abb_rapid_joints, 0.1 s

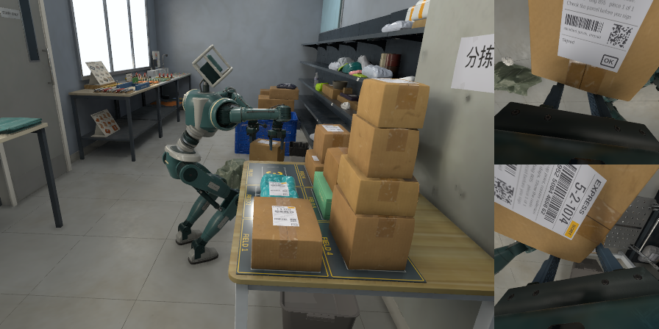R joints 94 34 -106 98 91 -79 -15, 462 -147 697, -1 -5 -100, 98 -21 0, 67. L joints 98 18 -111 108 85 -78 35, 403 53 693, 11 14 -98, -81 -56 -17, 44. Torso joints 188. Base. Camera -759 -1797 1307, 49 81 -34, 86 -51 3
T_ROB_R: MoveAbsJ [94.4,34.2,-106.5,98.4,90.9,-78.6,-14.5], vmax, fine, tool0;
T_ROB_R: g_MoveTo 67.0;
T_ROB_L: MoveAbsJ [98.4,17.7,-111.2,107.6,85.3,-77.8,34.5], vmax, fine, tool0;
T_ROB_L: g_MoveTo 44.0;
Set_torso [188.5];
Set_base [0.0,0.0,0.0];

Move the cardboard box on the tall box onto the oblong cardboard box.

T_ROB_R: MoveAbsJ [99.6,34.2,-104.2,103.7,95.7,-81.7,-7.6], vmax, fine, tool0;
T_ROB_R: g_MoveTo 61.5;
T_ROB_L: MoveAbsJ [103.7,21.5,-107.3,110.2,90.2,-80.4,28.6], vmax, fine, tool0;
Set_torso [187.0];
Set_base [-0.3,-0.1,0.0];
